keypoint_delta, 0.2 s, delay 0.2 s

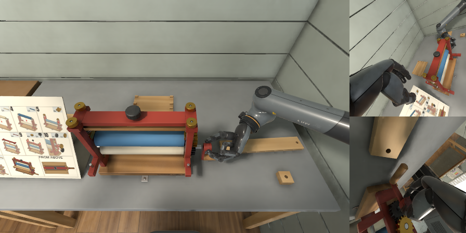R 118 502 280, -99 7 -8, 11 54 -83, 17, tips 16 28 123, 25 63 124, 6 60 125, -14 43 57. L -351 163 248, 0 100 1, -57 1 -82, 37, tips 17 -20 124, 26 -74 125, 6 -74 125, -13 -40 67. Base. Head 0 50. Camera 610, 0 77 64, 100 0 0

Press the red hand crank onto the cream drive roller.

R492502499501503489497486514t504534486i499485495m500476485r500499500 L500500500497500496503500504t501500500i500500500m500500500r500500500
